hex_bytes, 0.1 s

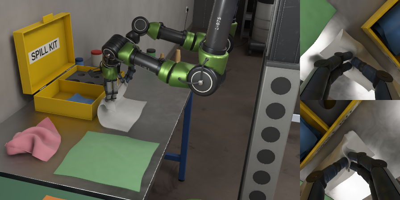R -86 596 1459, -1 100 0, 83 1 56, 0, tips 0 -12 145, 12 4 146, -12 3 147. L -136 606 1286, 0 100 0, -41 0 91, 0, tips 0 11 145, 12 -3 147, -12 -2 146. Base. Camera 713, 2 43 90, 100 -4 0

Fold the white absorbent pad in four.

7D382985D800800800FFF8008008008008008008008008007DB7EE84E800800800FFF800800800800800800800800800800800800
